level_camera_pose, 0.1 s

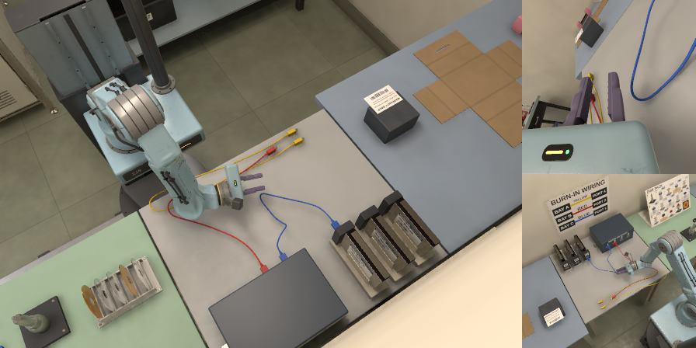R -38 1038 485, 95 12 27, 17 54 -82, 24. Base. Camera 1981, -3 89 45, 100 3 0
R491760371595512527517554418024 B500500500

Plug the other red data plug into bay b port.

R491760379592518535524545414024
